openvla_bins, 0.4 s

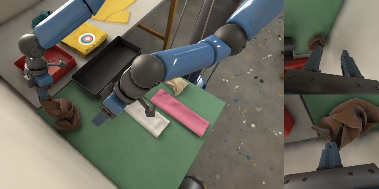R -404 6 665, -25 72 65, 80 53 -28, 2. L -122 64 501, -60 52 61, -35 51 -79, 49. Base. Camera 1503, 1 -47 -88

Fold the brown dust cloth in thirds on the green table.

129 128 127 128 128 128 9 129 129 128 129 127 129 132 128 128 128
